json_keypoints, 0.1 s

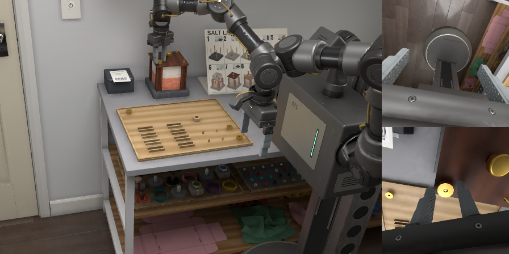R 389 -742 182, 0 0 -100, -91 -42 0, 34. L 370 111 307, 0 0 -100, 0 -100 0, 110. Base. Camera 933 1040 982, -32 -79 -52, -94 33 8
{"right": {"points": [389.3, -742.0, 301.7, 413.4, -730.6, 181.6, 364.2, -753.4, 181.8]}, "left": {"points": [370.2, 111.5, 427.2, 370.2, 46.5, 307.2, 370.1, 176.5, 307.2]}, "base": [0.0, 0.0, 0.000]}

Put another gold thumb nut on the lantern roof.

{"right": {"points": [393.3, -737.8, 325.4, 417.0, -725.6, 205.3, 368.6, -750.1, 205.5]}, "left": {"points": [370.3, 112.3, 427.1, 370.3, 47.2, 307.2, 370.2, 177.2, 307.0]}, "base": [0.1, 0.1, 0.000]}
